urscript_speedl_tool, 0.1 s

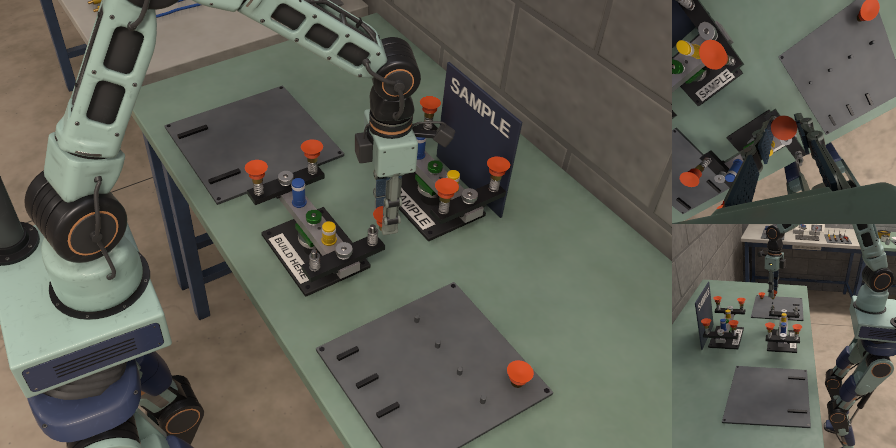R 79 889 893, 1 100 0, 21 0 -98, 39. Base. Camera 1935, 0 72 70, 100 0 0

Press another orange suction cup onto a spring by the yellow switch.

speedl(in_tool([-0.044, -0.088, -0.033, -0.01, 0.00, -0.03]), a=5)
rq_move(183)
set_base([0.000, 0.000, 0.00])
